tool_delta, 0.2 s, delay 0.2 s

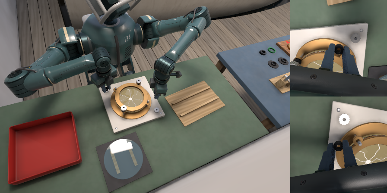R -113 695 477, 0 100 0, 70 -1 71, 18. L 136 694 459, 0 100 0, 9 0 -100, 18. Base. Camera 1652, 10 84 53, 99 -11 0

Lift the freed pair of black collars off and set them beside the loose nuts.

R504486559501500500492 L511493559500500500492 B500500500
